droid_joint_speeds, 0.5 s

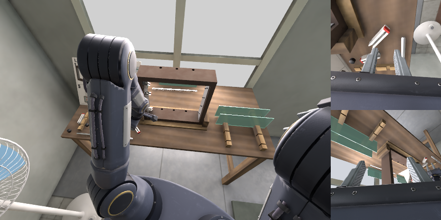R joints -65 39 -110 94 -133 -91 75, 425 -243 377, 22 38 -90, -87 50 0, 81. L joints -22 33 -45 123 -28 24 -75, 365 347 88, 1 27 -96, -100 -8 -4, 31. Torso joints 503. Base. Camera 42 30 750, 57 24 -78, 39 -92 0

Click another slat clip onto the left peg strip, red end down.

[0.00, 0.00, 0.00, 0.00, 0.00, 0.00, 0.00, 0.26, 1.11, -0.12, 0.76, -0.33, 0.39, 0.42, -1.23, 0.72, 0.000, 0.000, 0.000, 0.000]
